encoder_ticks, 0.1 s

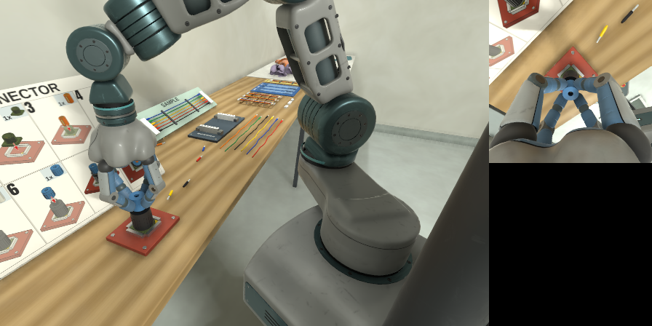R joints 30 -92 19 100 1 60 -147, 386 262 88, 1 0 -100, -88 -48 -1, 23, tips 0 -21 157, 22 0 157, 0 20 157, -20 0 157. Torso joints 493. Base. Camera -52 361 405, 66 -56 -51, -64 -77 1
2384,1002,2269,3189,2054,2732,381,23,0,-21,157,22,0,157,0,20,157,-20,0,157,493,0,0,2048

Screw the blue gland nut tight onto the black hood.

2377,1008,2269,3191,2056,2731,631,8,0,-12,153,7,0,150,1,5,149,-5,0,149,493,0,0,2048
